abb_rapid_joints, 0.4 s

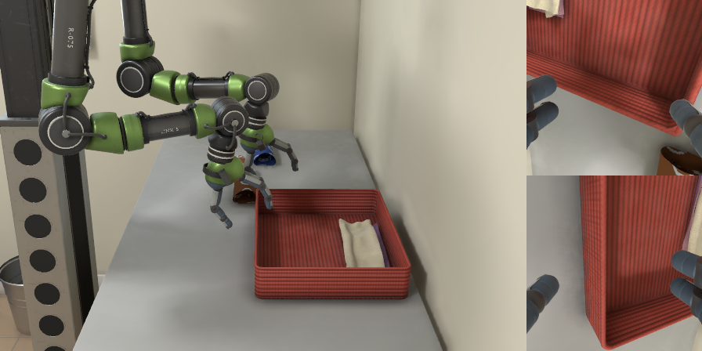R joints -18 -17 112 2 -107 11, 375 -132 945, 45 6 -89, 88 12 46, 87, tips 0 -53 146, 12 51 147, -12 52 147. L joints -19 -6 101 5 -108 24, 444 111 945, 45 3 -89, -89 -7 -45, 88, tips 0 53 146, 12 -52 146, -12 -52 147. Torso joints 815. Base. Camera 419 -1518 1587, 0 93 -37, 100 1 0
T_ROB_R: MoveAbsJ [-18.5,-17.2,111.6,2.3,-107.0,11.0], vmax, fine, tool0;
T_ROB_R: g_MoveTo 87.4;
T_ROB_R: Set_thumb [0.0,-52.8,145.7];
T_ROB_R: Set_index [11.5,51.5,146.8];
T_ROB_R: Set_middle [-11.5,51.9,146.8];
T_ROB_L: MoveAbsJ [-18.6,-5.9,101.4,5.5,-107.5,24.0], vmax, fine, tool0;
T_ROB_L: g_MoveTo 87.5;
T_ROB_L: Set_thumb [0.0,53.0,145.5];
T_ROB_L: Set_index [11.5,-51.7,146.5];
T_ROB_L: Set_middle [-11.5,-51.6,147.0];
Set_torso [815.3];
Set_base [0.0,0.0,0.0];

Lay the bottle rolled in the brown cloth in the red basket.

T_ROB_R: MoveAbsJ [-18.4,-17.2,111.6,2.3,-107.0,10.9], vmax, fine, tool0;
T_ROB_R: g_MoveTo 87.9;
T_ROB_R: Set_thumb [0.0,-52.4,145.6];
T_ROB_R: Set_index [11.5,51.9,146.8];
T_ROB_R: Set_middle [-11.5,52.3,146.8];
T_ROB_L: MoveAbsJ [-18.7,-5.9,101.5,5.5,-107.5,24.1], vmax, fine, tool0;
T_ROB_L: g_MoveTo 88.4;
T_ROB_L: Set_thumb [0.0,53.5,145.5];
T_ROB_L: Set_index [11.5,-52.1,146.5];
T_ROB_L: Set_middle [-11.5,-52.0,147.0];
Set_base [-5.4,89.0,0.0];
